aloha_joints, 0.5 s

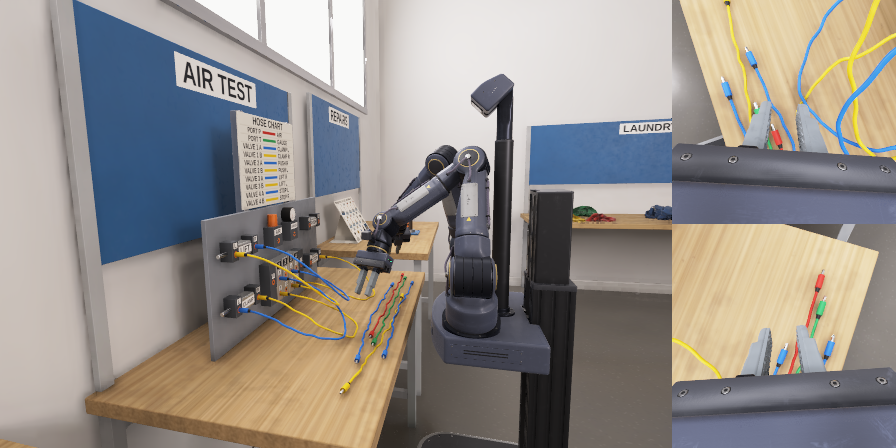R joints -66 41 -98 126 -1 22 44, 369 -398 152, 22 -52 -82, -91 -40 1, 26. L joints -90 49 -77 123 -8 45 88, 366 185 152, 22 52 -82, 92 -40 -1, 26. Torso joints 468. Base. Camera 98 1299 511, 30 -95 -14, -96 -29 -3
[-1.566, 0.862, -1.344, 2.147, -0.141, 0.788, 1.529, 0.24, -1.147, 0.710, -1.704, 2.204, -0.015, 0.382, 0.773, 0.24, 0.468, 0.000, 0.000, 0.000]

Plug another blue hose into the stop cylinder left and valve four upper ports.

[-1.409, 0.958, -1.373, 2.362, -0.048, 0.619, 1.665, 0.24, -0.958, 0.880, -1.604, 2.340, 0.142, 0.280, 0.976, 0.24, 0.468, 0.000, 0.000, 0.000]
